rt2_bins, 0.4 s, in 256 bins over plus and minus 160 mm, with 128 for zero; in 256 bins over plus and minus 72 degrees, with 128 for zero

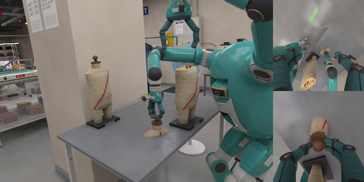R 479 -31 813, 1 0 -100, 39 -92 0, 32, tips 0 -25 145, 12 23 146, -12 25 146. L 428 204 1185, 0 0 -100, 97 -25 0, 89, tips 0 54 146, 12 -52 147, -12 -53 147. Base. Camera 658 878 1195, -9 -97 -24, -99 11 -7

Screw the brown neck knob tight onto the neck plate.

0 127 127 128 128 128 214 186 128 127 128 128 128 128 128 128 128 128 128 128 128 128 128 73 128 128 128 128 128 128 128 128 128 128 128 128
